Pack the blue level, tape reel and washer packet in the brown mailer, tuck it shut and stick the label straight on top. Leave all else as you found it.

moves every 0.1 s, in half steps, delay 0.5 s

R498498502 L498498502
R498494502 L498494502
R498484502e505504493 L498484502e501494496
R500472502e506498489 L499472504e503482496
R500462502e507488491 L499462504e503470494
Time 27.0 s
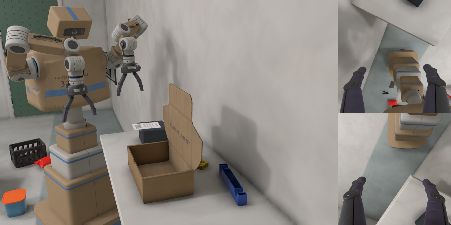C516 R397600578500600500572500569126t500426646i500574647e346514566 L449583626500600500428500431126t500575646i500426647e455503681

R498452502e505476495 L498452502e501464496
R498442502e505472497 L498442502e497460495
R498444502e504470499 L498444502e495460495
R498450502e504470499 L500452502e497460495
R499456504e506468499 L500456502e499462496
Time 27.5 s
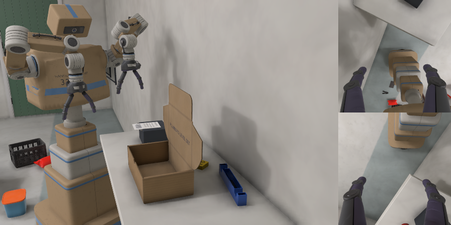C516 R397595578500600500572500569126t500426646i500574647e346513564 L449578626500600500428500431126t500575646i500426647e456499681

R500456502e504464501 L498456502e499462496
R498458502e504464501 L497458504e501464496
R498456502e502462502 L499456504e501462496
R499456504e504460503 L500456502e499462496
R499456504e504460503 L498456502e499464494
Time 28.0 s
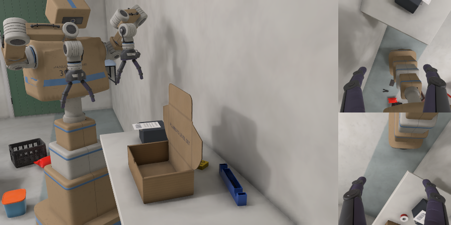C516 R397581578500600500572500569126t500426646i500574647e346504563 L449565626500600500428500431126t500575646i500426647e455488681

R498452502e502456502 L498454502e499462496
R498456502e502458502 L498456502e501462496
R498456502e502458502 L497456504e501462496
R500454502e504458503 L497454504e501462496
R499454504e504458503 L499454504e501462494
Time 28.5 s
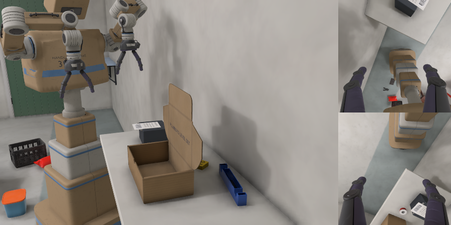C516 R397569578500600500572500569126t500426646i500574647e346494564 L449552626500600500428500431126t500575646i500426647e455478681

R497462504e504462501 L500462502e503468492
R498472502e504470499 L498472502e507474493
R498482502 L498482502e505488493
hold
hold
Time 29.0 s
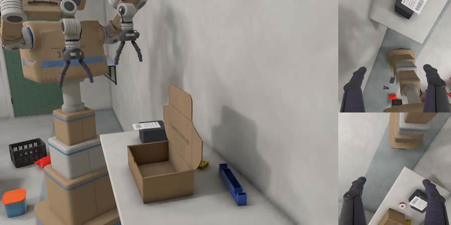C516 R397559578500600500572500569126t500426646i500574647e346482564 L449542626500600500428500431126t500575646i500426647e455467680

hold
hold
hold
B501499500
B503497501
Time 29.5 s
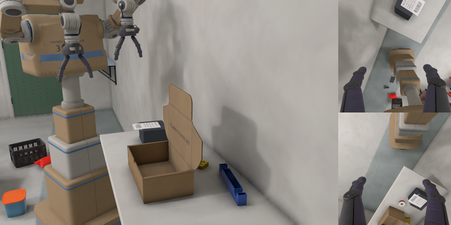C516 R397556578500600500572500569126t500426646i500574647e346478564 L449539626500600500428500431126t500575646i500426647e457464680

B505494503
B508490505
B512486507
B515483508
B518480510
L498498502 B521477512
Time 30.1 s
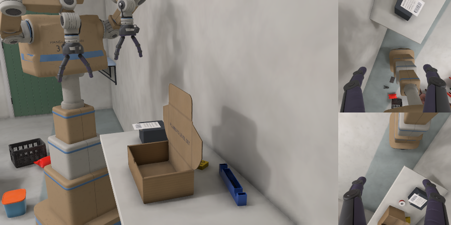C516 R397555577500600500572500570126t500426646i500574647e347478562 L450538625500600500428500431126t500575646i500426647e456464678

B523474513
B527470514
B529468516
B532465517
B533463518
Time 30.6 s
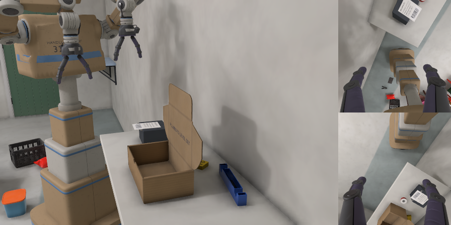C516 R399555564500600500569500572126t500426646i500574647e349478550 L450539614500600500431500428126t500575646i500426647e455464669

B535460519
B538458521
B540455522
B540455522
B543452523
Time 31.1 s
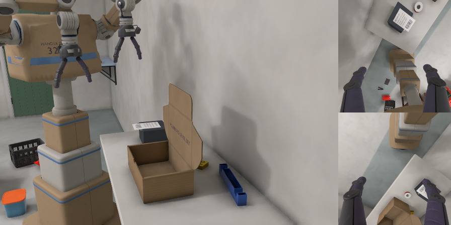C516 R405555542500600500565500576126t500426646i500574647e355478526 L452539595500600500435500424126t500575646i500426647e454464652

B545451525
B546450525
B546449525
B548447526
B548447526
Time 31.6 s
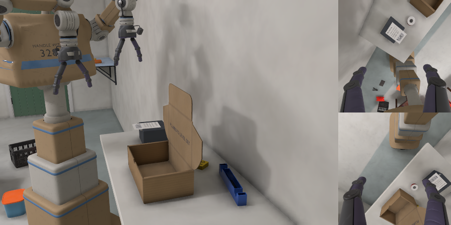C516 R412555518500600500559500581126t500426646i500574647e365478495 L456539574500600500441500419126t500575646i500426647e454464628

B547448525
B549447526
B548448526
B547448526
B547448526
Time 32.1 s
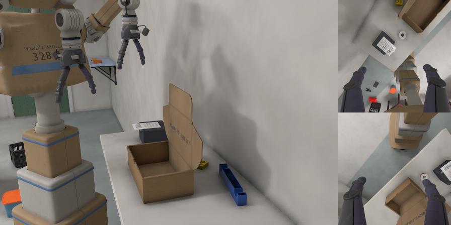C516 R425555487500600500551500586126t500426646i500574647e380478460 L463539547500600500449500414126t500575646i500426647e456464601

B546449525
B545451524
B543452524
B542454523
B541454523
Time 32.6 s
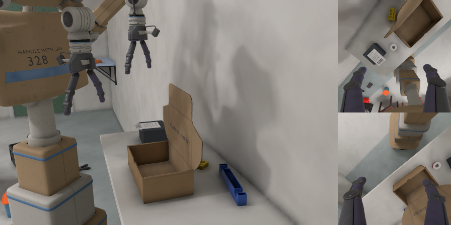C516 R441555457500600500543500590126t500426646i500574647e399478426 L473538520500600500457500410126t500575646i500426647e461464573

B539457521
B538458520
B535462519
B533463518
B530466517
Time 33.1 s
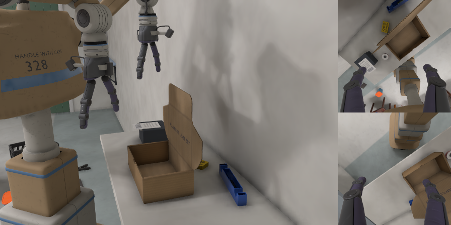C516 R459555429500600500534500594126t500426646i500574647e418478396 L485538495500600500466500406126t500575646i500426647e467464549

B528469515
B526471514
B523474512
B520478511
B517481510
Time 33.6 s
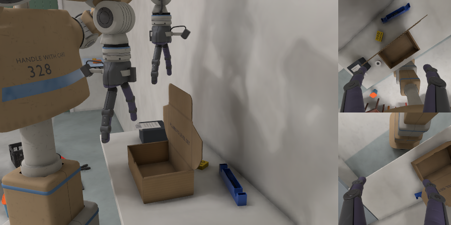C516 R472555411500600500528500596126t500426646i500574647e436478374 L495539479500600501472501404126t500575646i500426647e474464529

B514484508
B511487506
B508491504
B504495503
hold
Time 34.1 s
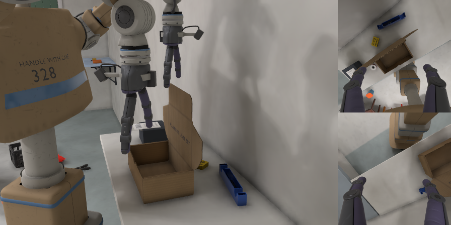C516 R483555399500600500524500597126t500426646i500574647e448478360 L502539468500600501476501403126t500575646i500426647e479464517

hold
hold
hold
hold
R492502489503500496500t500506500i500493500e490496484 L498494516500496500500t500493500i500507500e498494512
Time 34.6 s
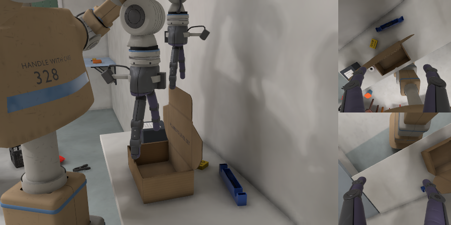C516 R486555395500600500522500597126t500426646i500574647e452478356 L504538464500600501477501403126t500575646i500426647e481464514

R482504473505500493500t500512500i500488500e474490460 L498490538498490500500t500488500i500512500e493486535
R468510446508498485500t500511500i500489500e445488425 L499484573498480502500t500489500i500511500e484476566
R455518424511498479500t500509499i500490499e417494398 L498480603497470504500t500491500i500511500e470470588
R442522406516498476500t500507500i500490500e390518376 L500476621497466504500t500493500i500504500e460470599
R435522397516498474500t500506500i500496500e368546370 L499476623497466504500t500494500i500504500e463484595
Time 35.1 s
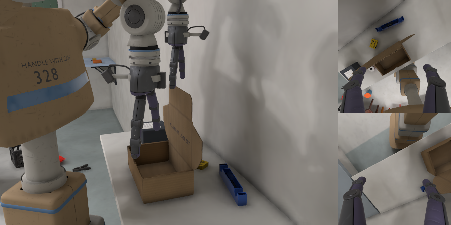C516 R486556395500600501522499597126t500427646i500572647e451477355 L504538466500600500478500402126t500573646i500428647e481463515

R437520399516498476500t500506500i500496500e360566387 L502484604497468504500t500499500i500501500e476498577
R445516411513498480500t500498501i500494501e363572416 L504496580499472504500t500502501i500509501
R461512435508498485500t500499500i500497500e396556452 L509522558499474504500t500501500i500503500
R476506460503500490500t500502500 L514548541499474504500t500498500i500505500
R490500484501500496500t500506500i500493500 L522580530499470504500t500489500i500513500
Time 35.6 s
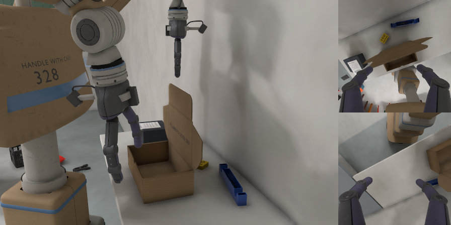C516 R473561372521597513519483597096t500443646i500556647e427480327 L505533494498600497506497400098t500557646i500442647e472457538

R496498497t500503499i500501499 L525606520499466504500t500498500i500503500
Rt500505500i500493500 L527622508499464506500t500501499i500496499
Rt500499500i500504500 L529628498497464504500
L528632492497466504500e554594492
L528634492497466504500i500497500e551600486
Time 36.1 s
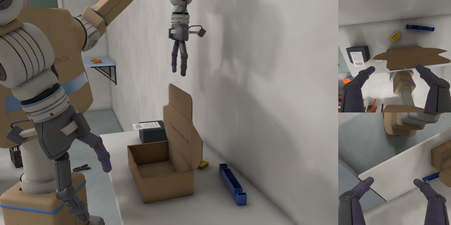C516 R467564360531593520515475596086t500447647i500550647e403493314 L508546506495600494532496405083t500552647i500452647e474464550

L529632492497466504500
L530630490499466504500
L530618488500468502500
L528602490498472502500
L523572493498480502500
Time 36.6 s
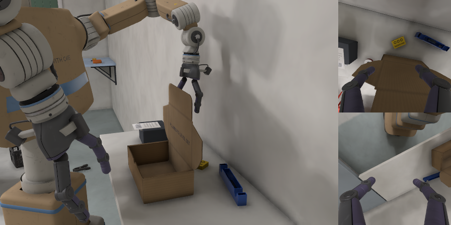C516 R467563360530593519515475596089t500447646i500552647e403492314 L515577505492599491557498418093t500556646i500446646e487486549

L517544495500486500500
L509518495
L502504498
hold
hold
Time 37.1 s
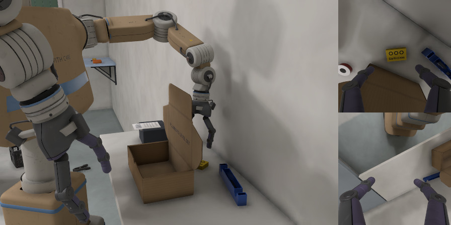C516 R467564360530593519515475596089t500447646i500553647e403492314 L523606503489599488576501436094t500556646i500445647e494505541

hold
hold
R498496502 L498496502
R496494501 L495494503
hold
L498496502
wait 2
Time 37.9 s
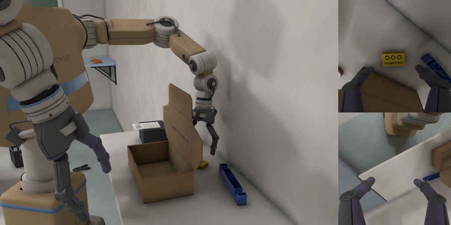C516 R467563360530593519515475596089t500447646i500553647e403492314 L524608502491599488578500438094t500556646i500445647e494508539

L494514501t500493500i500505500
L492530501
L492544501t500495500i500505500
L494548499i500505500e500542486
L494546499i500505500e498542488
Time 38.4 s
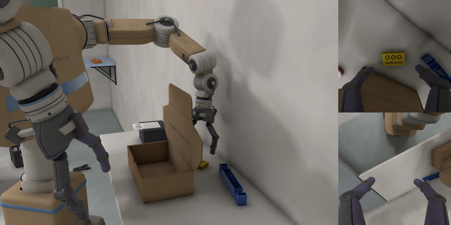C516 R466563360530593519515475596089t500447646i500553647e403492314 L524608502491599488578500438094t500556646i500445647e494507539

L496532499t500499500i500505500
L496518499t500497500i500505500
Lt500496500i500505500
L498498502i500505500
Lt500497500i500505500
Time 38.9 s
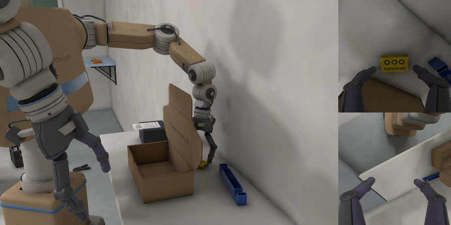C516 R466563360530593519515475596089t500447646i500553647e403492314 L523620502490599488578500438081t500550646i500453647e494516537

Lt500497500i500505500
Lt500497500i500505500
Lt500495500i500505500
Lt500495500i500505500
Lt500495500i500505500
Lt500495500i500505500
